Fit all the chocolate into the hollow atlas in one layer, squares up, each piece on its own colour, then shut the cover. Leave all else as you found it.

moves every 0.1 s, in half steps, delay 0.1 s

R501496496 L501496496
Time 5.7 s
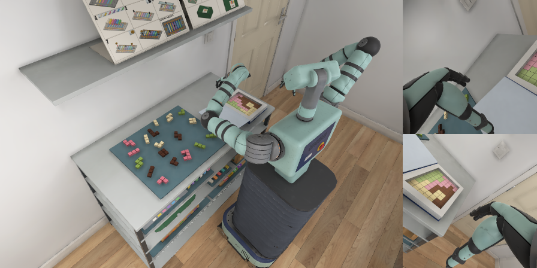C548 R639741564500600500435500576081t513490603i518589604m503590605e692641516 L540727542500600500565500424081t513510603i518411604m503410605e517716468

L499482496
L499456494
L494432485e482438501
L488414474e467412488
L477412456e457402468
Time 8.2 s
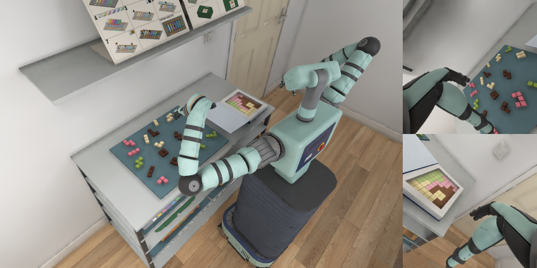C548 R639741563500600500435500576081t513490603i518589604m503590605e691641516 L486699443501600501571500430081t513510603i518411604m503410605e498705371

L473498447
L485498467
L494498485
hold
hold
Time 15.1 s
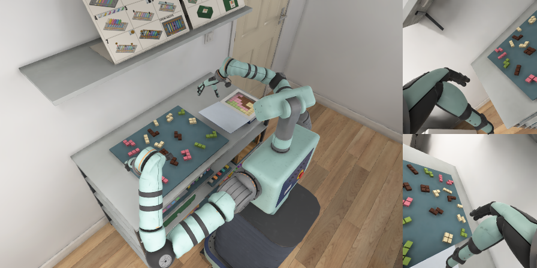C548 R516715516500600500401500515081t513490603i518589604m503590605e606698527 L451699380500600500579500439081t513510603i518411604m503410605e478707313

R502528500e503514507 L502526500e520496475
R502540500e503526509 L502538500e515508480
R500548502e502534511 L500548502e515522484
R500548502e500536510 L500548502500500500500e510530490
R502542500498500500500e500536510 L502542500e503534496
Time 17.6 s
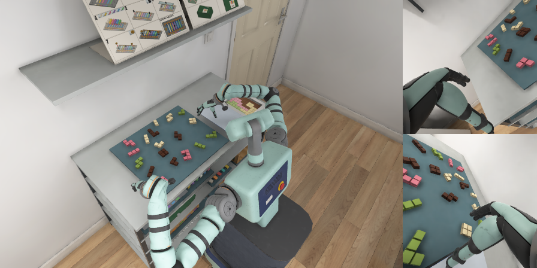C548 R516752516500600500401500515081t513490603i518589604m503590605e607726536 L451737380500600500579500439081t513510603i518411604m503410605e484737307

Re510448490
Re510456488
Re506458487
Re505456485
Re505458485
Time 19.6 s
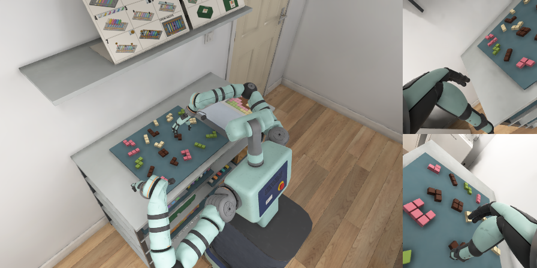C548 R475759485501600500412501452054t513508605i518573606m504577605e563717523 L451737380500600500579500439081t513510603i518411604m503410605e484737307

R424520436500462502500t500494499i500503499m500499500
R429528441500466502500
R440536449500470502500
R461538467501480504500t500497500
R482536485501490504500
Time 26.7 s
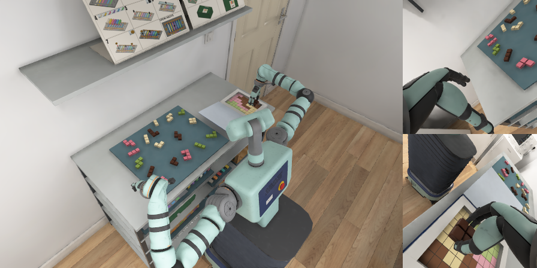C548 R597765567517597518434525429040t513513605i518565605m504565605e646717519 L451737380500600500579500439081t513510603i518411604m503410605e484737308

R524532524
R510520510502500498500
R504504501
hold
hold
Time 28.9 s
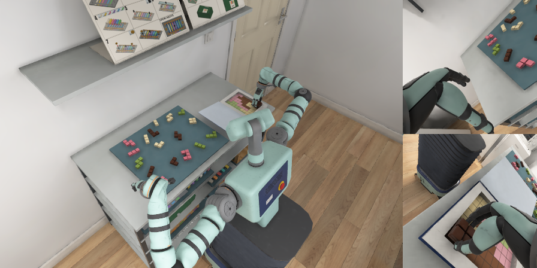C548 R601775571519596519436527428040t513513605i518565605m504565605e644718521 L451737380500600500579500439081t513510603i518411604m503410605e484737308

R504506499
R509500497
hold
R502496498
hold
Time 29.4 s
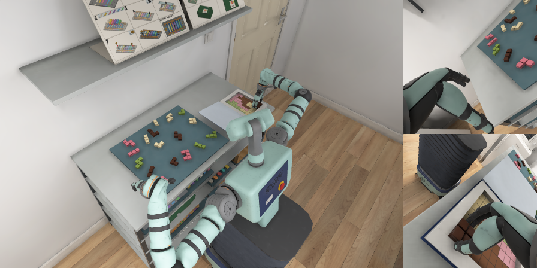C548 R602776571519596519436527428040t513513605i518565605m504565605e645718521 L451737380500600500579500439081t513510603i518411604m503410605e484737308

hold
Rt500504500i500497500m500498500
Rt500501500i500499500m500499500
Rt500499500i500501500m500501500
Rt500499500i500502500m500502500
Rt500498500i500502500m500502500
Rm500502500
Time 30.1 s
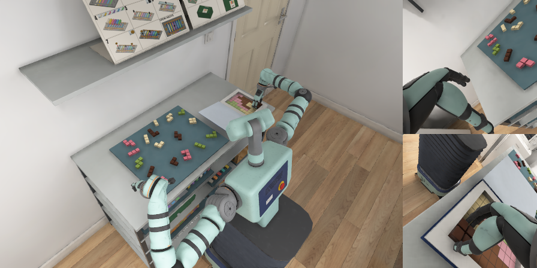C548 R601776571519596519436527428044t513511605i518567605m504567606e645718521 L451737380500600500579500439081t513510603i518411604m503410605e484737308

Rt500499500i500501500
R501486496
R499474496
R499480496t500501500
hold
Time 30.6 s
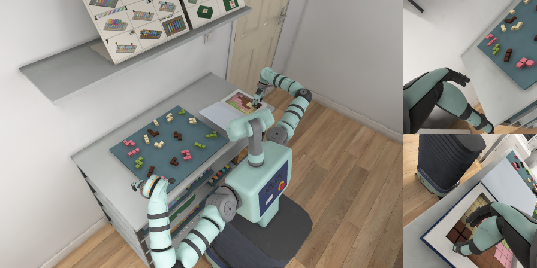C548 R601773570519596519436527428045t513510605i518567605m504568605e645718520 L451737380500600500579500439081t513510603i518411604m503410605e484737308

hold
hold
R502474500
R502454498
R501458496
R500468498
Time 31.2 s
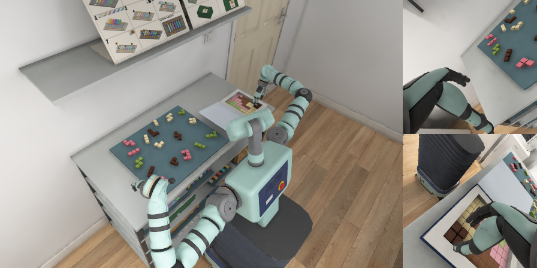C548 R601766570519596520436527428044t513511605i518567605m504568605e645717520 L451737380500600500579500439081t513510603i518411604m503410605e484737308

R502472498
R503474496500500500500
R503482496
R500490498
hold
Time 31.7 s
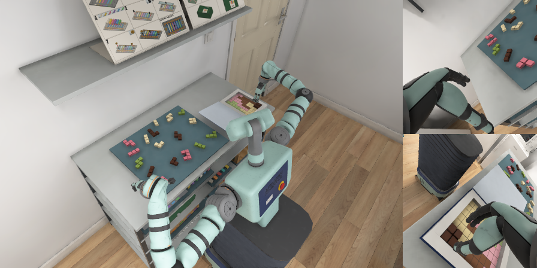C548 R601762570519596520436528429044t513511605i518567605m504568605e645717519 L451737380500600500579500439081t513510603i518411604m503410605e484737308

hold
R500498498500500500500
R498496498
R490492496503504496500
R475486494506512489500
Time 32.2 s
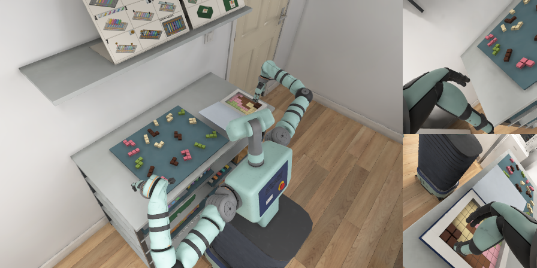C548 R600761570521596521435529430044t513511605i518567605m504568605e645716520 L451737380500600500579500439081t513510603i518411604m503410605e484737308

R455480490509520483500
R434478485514528480500
R417478478517534481500e460494524
R402480467521540485500e455502525
R390488455524544492500e451506526
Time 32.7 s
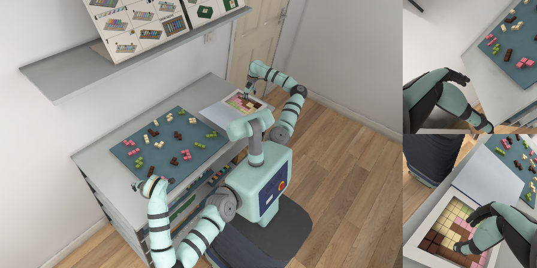C548 R578756564545586524424551460044t513511605i518567605m504568605e636714525 L451737380500600500579500439081t513510603i518411604m503410605e484737308

R379488445526548502500e447510527
R377492435524550516500e447520527
R381496425518552527500e451530526
R388494418510550538500e453538525
R400490418503548545500e462542522
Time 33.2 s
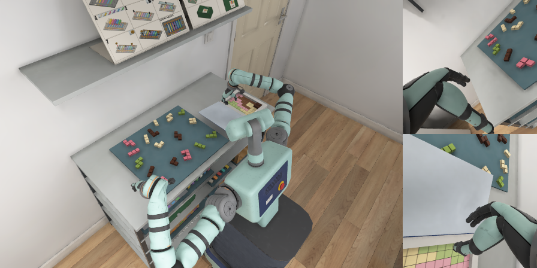C548 R547755547540590519408540505044t513511605i518567605m504568605e622720532 L451737380500600500579500439081t513510603i518411604m503410605e484737308

R418486423494544548500e469546517 Le498500502
R434480432488538547500e476542512
R450478445487532542500e482540509
R465478458486526534500e487536508
R480484472488518524500e491526505
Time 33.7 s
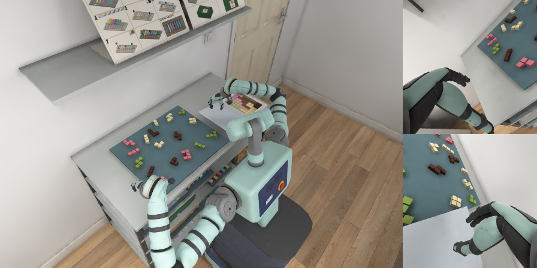C548 R528750530506600503407504536044t513511605i518567605m504568605e616731535 L451737380500600500579500439081t513510603i518411604m503410605e484737308

R490492486494508513500e493518503
Re496508501
R502496498
hold
hold
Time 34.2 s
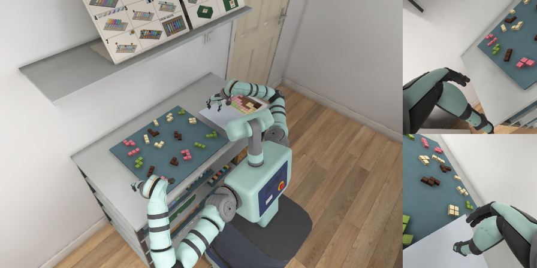C548 R526749528500600500408500539044t513511605i518567605m504568605e615733536 L451737380500600500579500439081t513510603i518411604m503410605e484737308

hold
hold
R504498501
hold
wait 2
Re507482497
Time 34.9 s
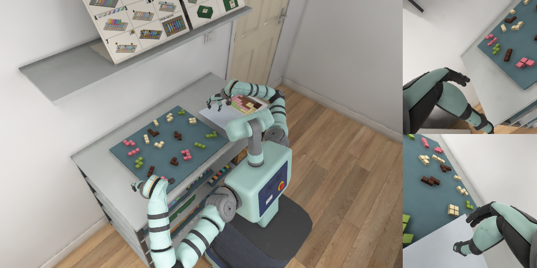C548 R526750528500600500408500539044t513511605i518567605m504568605e615733536 L451737380500600500579500439081t513510603i518411604m503410605e484737308

Re515460492
Re516452491
Re514452488 Le498500502
Re512458488
Re510460488
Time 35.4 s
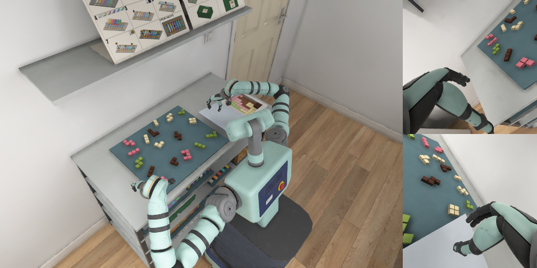C548 R526750528500600500408500539044t513511605i518567605m504568605e620720533 L451737380500600500579500439081t513510603i518411604m503410605e484737308

Re506460487
Re506472491
hold
hold
hold
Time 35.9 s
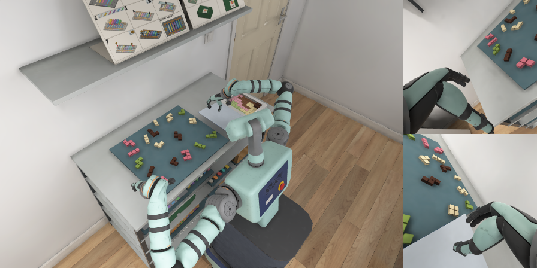C548 R526750528500600500408500539044t513511605i518567605m504568605e621714530 L451737380500600500579500439081t513510603i518411604m503410605e484737308

hold
R479500494500494500500t500499500i500501500m500501500
R451502488500486500500t500497500i500503500m500502500
R428506482500476500500
R417510476500468500500i500503500m500502500e419508511
R422510471500466502500t500498500i500502500m500503500e420510507
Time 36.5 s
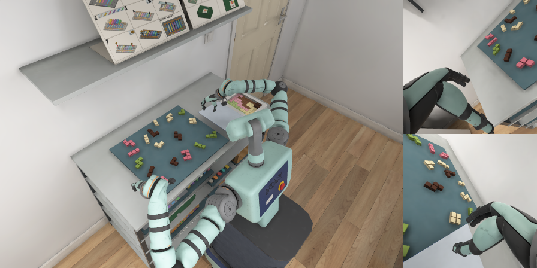C548 R512752525501600500403501523049t513508605i518570605m504570605e607716533 L451737380500600500579500439081t513510603i518411604m503410605e484737308

R432506468502464502500t500497500i500503500m500503500e428520504
R445506468502464502500t500497500i500503500m500503500e437522501
R453506466500464502500t500497500i500503500m500503500
R461506467500464502500t500497500i500503500m500503500
R467506468500464502500t500496500i500503500m500503500
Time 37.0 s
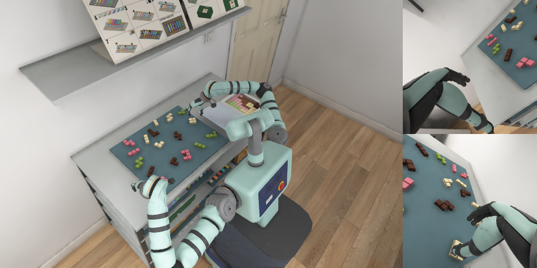C548 R497754517500600500400500492056t513505605i518574605m503574605e590721534 L451737380500600500579500439081t513510603i518411604m503410605e484736307

R471506467500464500500i500503500m500503500
R475504465500464500500t500496500i500503500m500503500
R479504466500464502500i500503500m500503500
R483504467500464502500t500496500i500503500m500504500
R485504467500464500500
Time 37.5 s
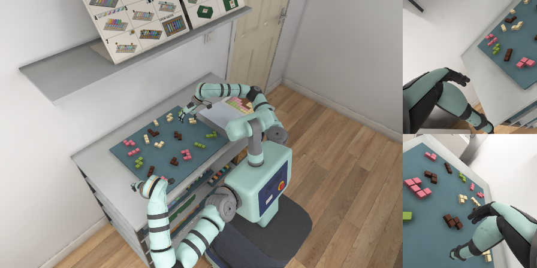C548 R488756508500600500409500458066t513500605i518579605m503578605e578726532 L451737380500600500579500439081t513510603i518411604m503410605e484736307

R488504465500464500500t500497500i500503500m500504500
R492504466500464500500
R494502466500464500500t500497500i500504500m500503500
R496502465500464502500
R498504465500464502500t500497500i500503500m500503500
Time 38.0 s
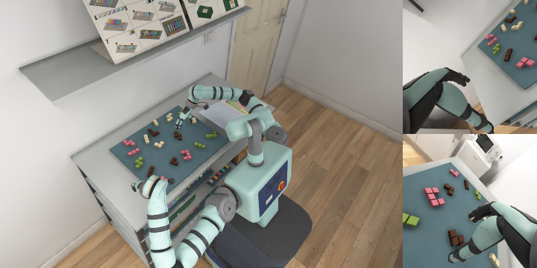C548 R484758497500600500432500426077t513495605i518584605m503584606e568730528 L451737380500600500579500439081t513510603i518411604m503410605e484736307

R500502465498464500500
R502502466498464500500t500498500i500502500m500503500
R502502466500464500500
R504502464502464500500t500499500
R506502463500464500500
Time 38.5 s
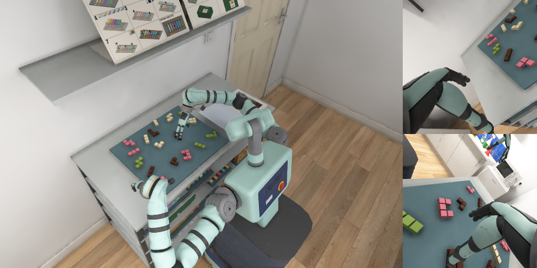C548 R484759488500600500462500407081t513492604i518586605m503587606e560733523 L451737380500600500579500439081t513510603i518411604m503410605e484736307

R506502465500464500500
R508504465500464500500
R508506465500466500500
R510506465500464500500
R512506466500464500500
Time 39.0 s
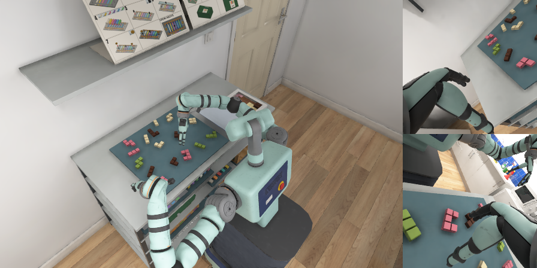C548 R485761478500600500496500400081t513492604i518586605m503587606e552734517 L451737380500600500579500439081t513510603i518411604m503410605e484736307

R512508464500464500500
R512512464500464500500
R512518466500468500500
R513522470500472500500
R512528480500478500500
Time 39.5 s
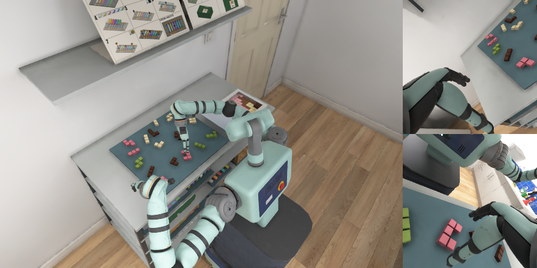C548 R487766469500600500526500403081t513492604i518586605m503587606e546737511 L451737380500600500579500439081t513510603i518411604m503410605e484736307

R508528489500486500500
R505518495
hold
hold
hold
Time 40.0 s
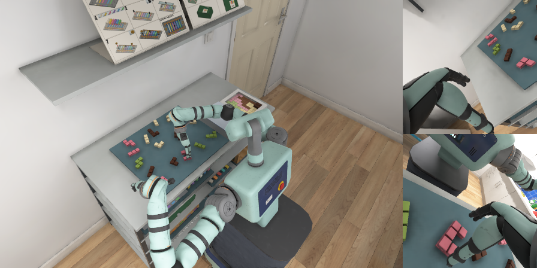C548 R488771466500600500534500406081t513492604i518586605m503587606e545740510 L451737380500600500579500439081t513510603i518411604m503410605e484736307

hold
R504514503t500504501i500499500m500498500e502506502
R506532503t500506501i500497500m500496500
R506532503i500498500
R504524501t500503500i500501499m500496500
R504516499m500497500
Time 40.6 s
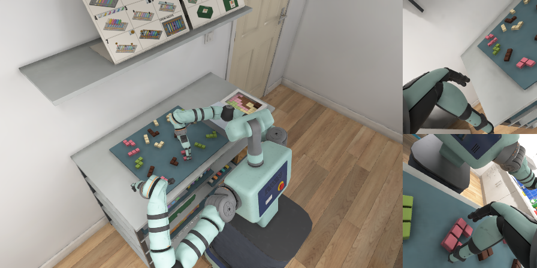C548 R488777467500600500534500406072t513498605i518580607m503584606e546743511 L451737380500600500579500439081t513510603i518411604m503410605e484737308

R504508501i500503498
R504502501i500506498m500500499
Rt500504501i500504499m500499500
Rt500500499i500503499
Rt500502499m500497500
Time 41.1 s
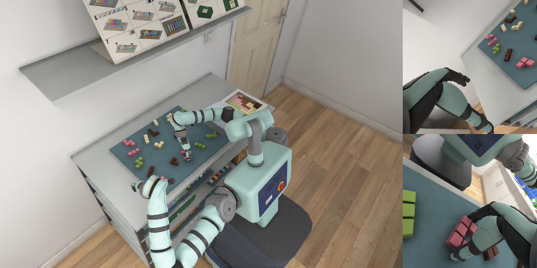C548 R489779467500600500534500406068t513500605i518581607m503581605e546744511 L451737380500600500579500439081t513510603i518411604m503410605e484737308

Rt500502499i500502499m500495500
Rt500505500i500503498m500495500
Rt500506500i500503498m500495500
Rt500501500i500503498m500500499
Rt500504501i500506499m500499500
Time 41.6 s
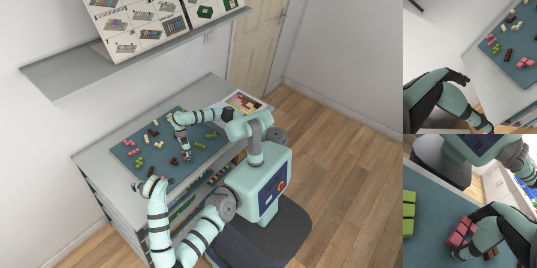C548 R489779467500600500534500406064t513502604i517579607m503577605e546744511 L451737380500600500579500439081t513510603i518411604m503410605e484737308

Rt500506501i500505499m500498500
hold
Rt499504500
Rm500496500
hold
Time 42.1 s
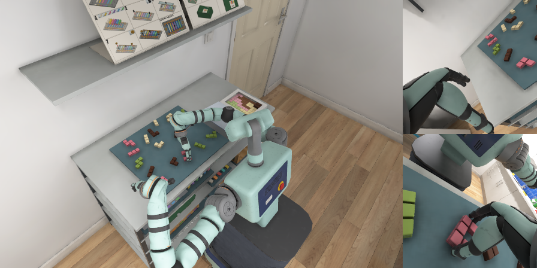C548 R489779467500600500534500406065t513504605i518584606m503578605e546744511 L451737380500600500579500439081t513510603i518411604m503410605e484737308

R502492500
R504460503500504502500
R507428509500512502500
R510430522500528500500
R515446533498542500500
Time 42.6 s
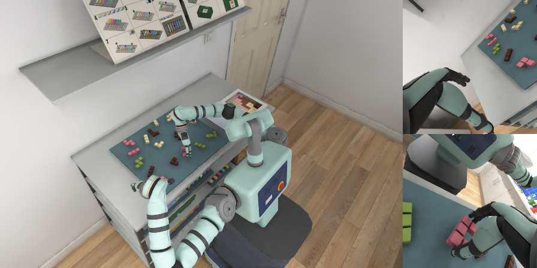C548 R489768469500600500523500403065t513504605i518584606m503578605e549738514 L451737379500600500579500439081t513510603i518411604m503410605e484737308

R516464539496548499500
R515478541496548499500
R516484539498548500500
R516490537498548500500
R518492538498548500500
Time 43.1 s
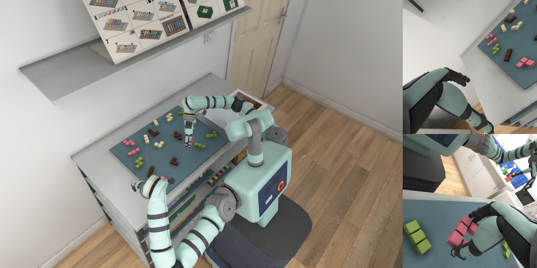C548 R494762481499600498472498404065t513504605i518584606m503578605e563736526 L451737380500600500579500439081t513510603i518411604m503410605e484737308

R518496539498548500500
R517496541498548502500
R518498539498546502500e557490524
R520498540498546502500
R520496540498548502500
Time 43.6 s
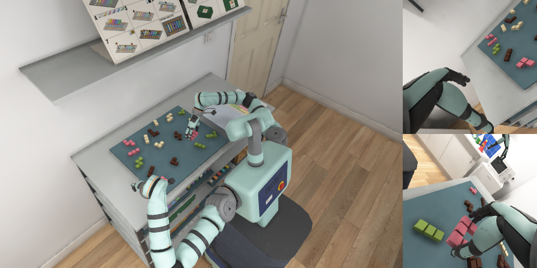C548 R498762492497600496432495427065t513504605i518584606m503578605e580734533 L451737380500600500579500439081t513510603i518411604m503410605e484736307

R522496540498548502500
R521498542498548502500
R521498542500548500500
R521496542500548500500
R522496540500548502500
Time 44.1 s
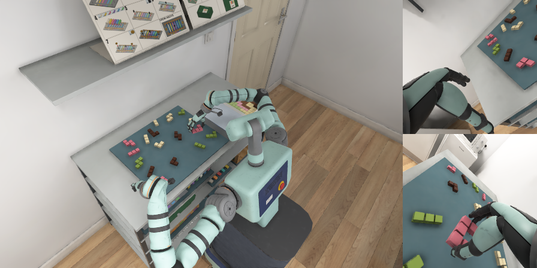C548 R503762503495600497408494461065t513504605i518584606m503578605e595730536 L451737380500600500579500439081t513510603i518411604m503410605e484737307

R524498540500548502500
R523496542500548502500
R523496544500548502500
R525496545500548502500
R525498543500548502500
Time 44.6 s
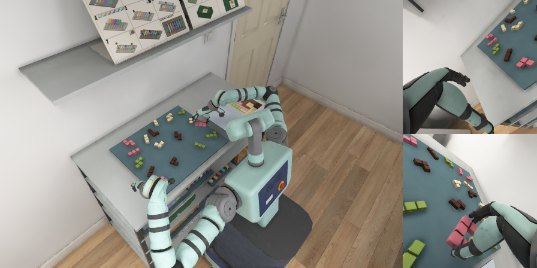C548 R510762516492600500401492512065t513504605i518584606m503578605e606725536 L451737380500600500579500439081t513510603i518411604m503410605e484736307

R527498543502548502500
R527496545502548502500
R529496545502548502500
R529496545502548502500
R530498548502548502500
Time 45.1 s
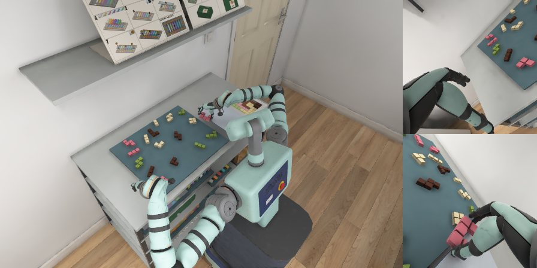C548 R517762529490599505417489555065t513504605i518584606m503578605e613722534 L451737380500600500579500439081t513510603i518411604m503410605e484736307

R530498548500548500500
R532496548502548500500
R534496550502550500500
R536496551502550502500
R536498551502548500500
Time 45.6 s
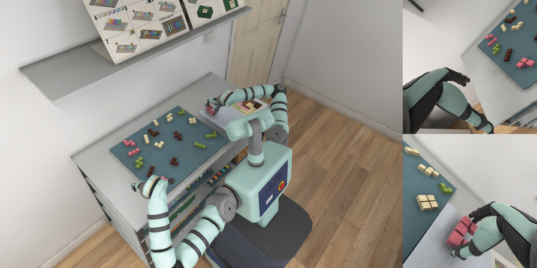C548 R526762543493599510451488586065t513504605i518584606m503578605e615721534 L451737380500600500579500439081t513510603i518411604m503410605e484736307

R538498553502548500500
R539498555502548500500
R543498556504548501500
R545498556504548499500
R549496559502550498500
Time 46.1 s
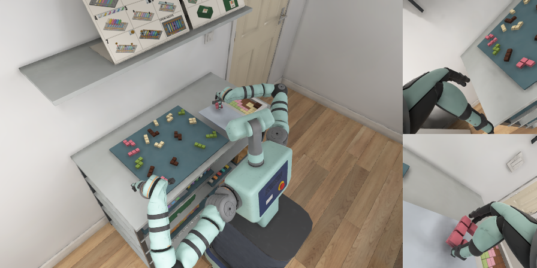C548 R537762558497599515490485598065t513504605i518584606m503578605e616720533 L451737380500600500579500439081t513510603i518411604m503410605e484736307

R552496564502550500500
R556498566502548500500
R560498567502548498500
R565498572502548498500e496496499
R570500577502548498500
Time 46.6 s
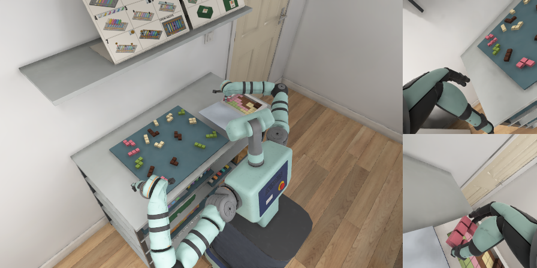C548 R555762579505599516540484590065t513504605i518584606m503578605e616719533 L451737380500600500579500439081t513510603i518411604m503410605e484736307

R578506580502548498500
R578514578502544498500
R559530559502530498500
R537540533500516500500
R518526513500508500500
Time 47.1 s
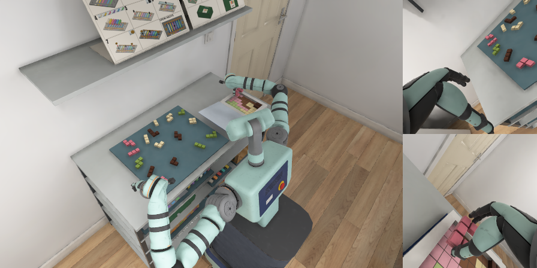C548 R571769594511598514565483574065t513504605i518584606m503578605e616722534 L451737380500600500579500439081t513510603i518411604m503410605e484737307

hold
R500498498
hold
hold
hold
R502506498505500507500
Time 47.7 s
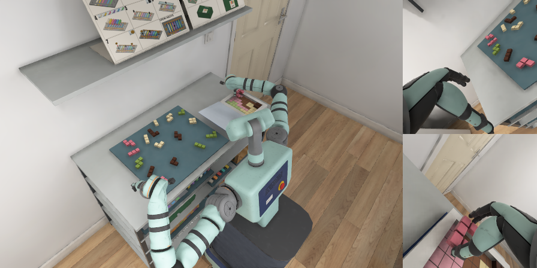C548 R571770594511598514565482574065t513504605i518584606m503578605e616723534 L451737380500600500579500439081t513510603i518411604m503410605e484736307

R502514498508498512500
R502516498
R502514498
R500514498
R500512498
